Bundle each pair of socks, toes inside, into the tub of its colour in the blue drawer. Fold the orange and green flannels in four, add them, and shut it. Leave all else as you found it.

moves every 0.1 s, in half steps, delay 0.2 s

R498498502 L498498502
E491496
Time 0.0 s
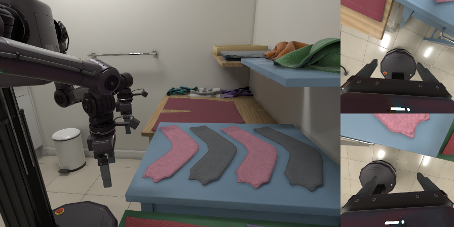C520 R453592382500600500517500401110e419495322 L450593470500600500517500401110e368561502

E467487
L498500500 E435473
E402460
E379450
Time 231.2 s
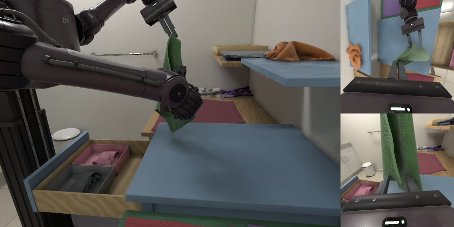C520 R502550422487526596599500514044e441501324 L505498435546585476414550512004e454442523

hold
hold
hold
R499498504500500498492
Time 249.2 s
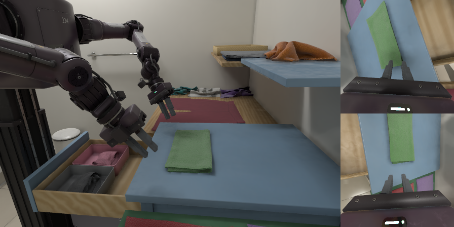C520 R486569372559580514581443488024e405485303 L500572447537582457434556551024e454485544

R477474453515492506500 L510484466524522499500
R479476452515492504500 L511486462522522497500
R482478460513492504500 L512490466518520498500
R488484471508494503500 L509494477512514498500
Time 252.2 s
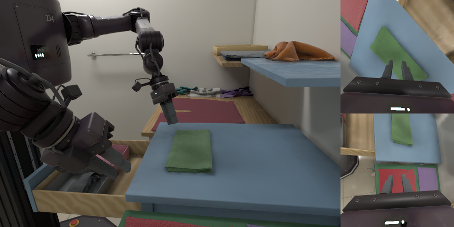C520 R476560337551579536586450489024e373488283 L502568417529591471455539580024e467476504

hold
hold
L500498498502504500532
L501498492506508499500
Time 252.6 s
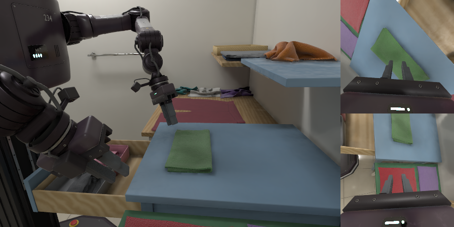C520 R475560335551578536586450488024e372488282 L501568415529592472455539580024e467476503

L504500485512512498500
L505502479518518498500
L507502475520522497500
L506502473522522499500
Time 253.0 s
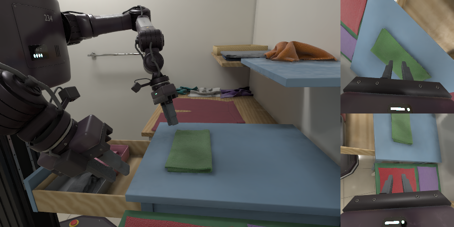C520 R475560336551578536586450488024e372488282 L502568414528593474460535585024e469475499

L506502471522522499500
L508502469520522497500
L510504468520522497500
L510504466522522497500
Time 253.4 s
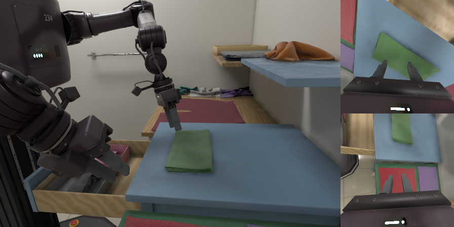C520 R475560336551578536586450488024e372488282 L504569407525596486476521595056e474473484

L509506464520522497500
L509508464518522498500
L509516464518520500500
L511522460518518498500
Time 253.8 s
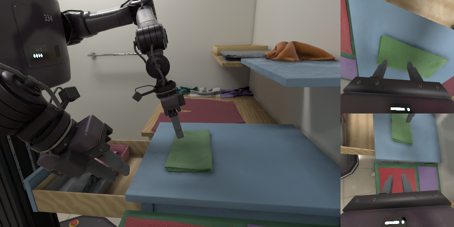C520 R475560336551578536586450488024e372488282 L506570399525597496493506600056e475471468

L510528458516516498500
L511530460514514498500
L508522469510512499500
L504514481506508499500
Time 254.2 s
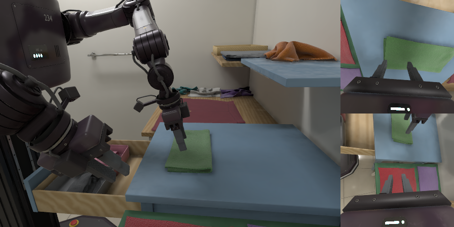C520 R475560336551578536586450488024e372488282 L509575390526596506507492599056e474475450

hold
L498500502
hold
hold
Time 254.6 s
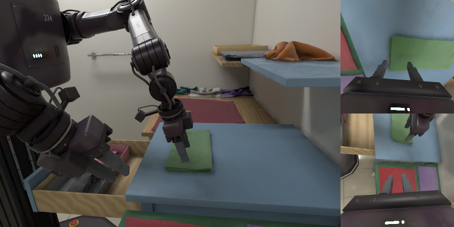C520 R475560335551578536586450488024e372488282 L511579385527596510513486598056e471478441

hold
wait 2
L496496503
hold
L498498502
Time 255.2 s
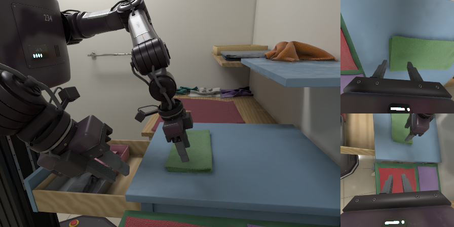C520 R475560336551578536586450488024e372488282 L511579385527596510513486598056e471478441

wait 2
L500504502
L500508500
L502516500
L504522499
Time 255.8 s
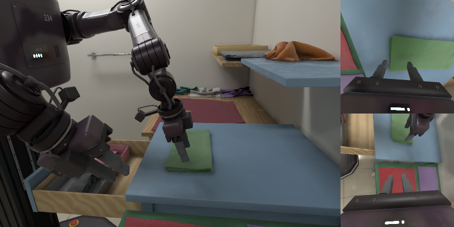C520 R475560336551578536586450488024e372488282 L511579385527596510513486598056e471478441

L504524499
L500524500
L498520502
L498518502e499526496
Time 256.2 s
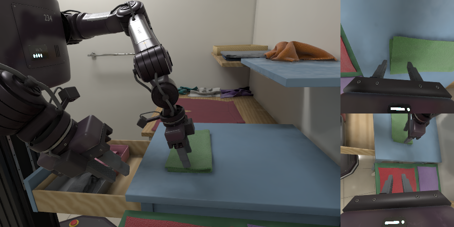C520 R475560336551578536586450488024e372488282 L512584384527596510513486598056e471482439

L498516502e500530500
L499512504e500522498
L498506502e498516500
L498502502e499514496
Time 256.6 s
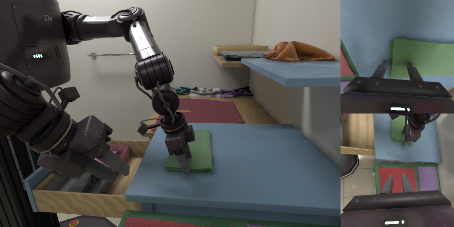C520 R475560336551578536586450488024e372489282 L512588384527596510513486598056e471486439

Le498508500
L498500502
hold
hold
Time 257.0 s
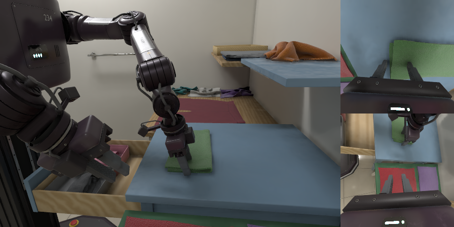C520 R475560336551578536586450488024e372488282 L512589384527596509513487598056e471489440

L498500502502500500493
L499500504504500499500
L499500506504500497500
L499500508504500497500
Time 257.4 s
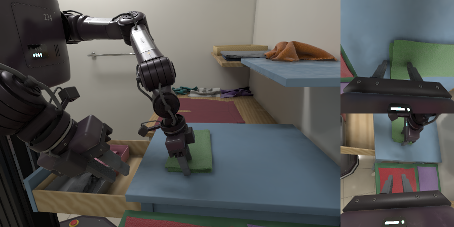C520 R475560336551578536586450488024e373488282 L512589384527596510513486598056e471489439

L499500510506500499500
R498498502 L499500508504500499493
L499500508504500499500
L499500506502500500493
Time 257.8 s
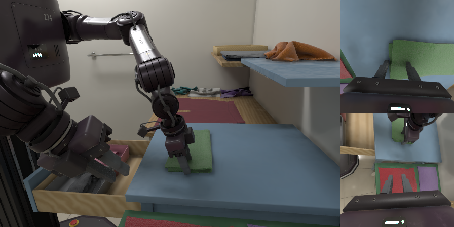C520 R475560335551578536586450488024e373488282 L512589385528595513513483598043e470489438

L499500506502500500500
L499498504502500500493
hold
L498498502500500500493
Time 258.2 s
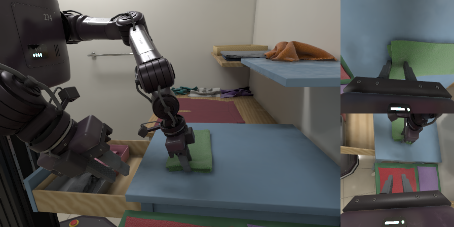C520 R475560336551578536586450488024e373488282 L512589386528595515513481597029e470489437

L498498502
L498498502498500500493
hold
L498500502500500500494
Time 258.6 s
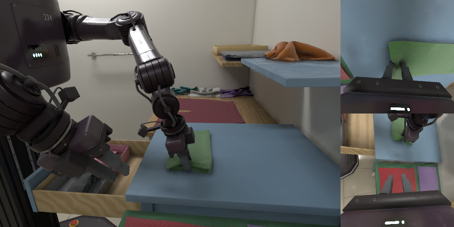C520 R475560336551578536586450488024e372488282 L512589386528595515513481597016e470489437

hold
L498500500500500500497
hold
L498502502498500500497
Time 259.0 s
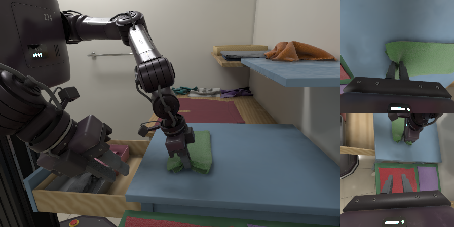C520 R475560336551578536586450488024e372488282 L512589386528595515513481597008e470489437

hold
L498498502
L498492502498500500500
L499482506494500501500
